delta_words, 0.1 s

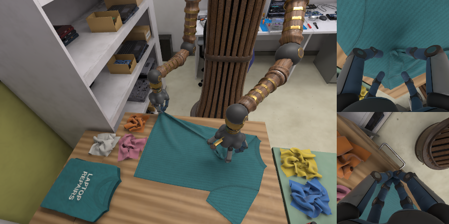R -147 860 797, 0 100 1, 98 0 -18, 1, tips 0 -11 181, 11 1 181, 0 10 182, -14 2 181. L 209 811 437, 0 100 0, -98 0 18, 93, tips 0 62 179, 50 0 179, 0 -51 179, -51 0 179. Base. Camera 1699, -8 74 66, 99 11 0

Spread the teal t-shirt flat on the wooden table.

R right 0 close 1t500517490i477500485m500476486r525498485 L left 2 down 9 away 3 tipaway 0 close 21t500488500i488500500m500512500r513500500
